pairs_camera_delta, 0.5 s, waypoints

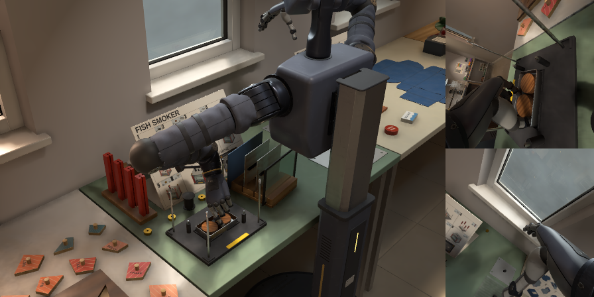R 196 -409 1791, 1 85 53, -75 -34 56, 96, tips 15 -26 114, 21 121 115, 4 121 116, -13 121 112, -29 118 92. L -1 218 1588, 35 80 48, 4 -53 85, 33, tips 15 -14 124, 15 -78 126, 6 -45 63, -10 -42 56, -22 -41 51. Base. Camera 1062, -1 -85 -53

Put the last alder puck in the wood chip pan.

R: position x=+0 y=+0 z=+0 thumb thumb_x=+0 thumb_y=-1 thumb_z=-1 middle middle_x=+0 middle_y=+1 middle_z=+0 ring ring_x=+0 ring_y=+1 ring_z=+0 little little_x=+1 little_y=+0 little_z=+1 | L: position x=+0 y=-5 z=-3 grip=+3 thumb thumb_x=+0 thumb_y=+2 thumb_z=+0 index index_x=+0 index_y=-1 index_z=+0 middle middle_x=+0 middle_y=+0 middle_z=+0 ring ring_x=+0 ring_y=+0 ring_z=+0 little little_x=+0 little_y=+0 little_z=+0
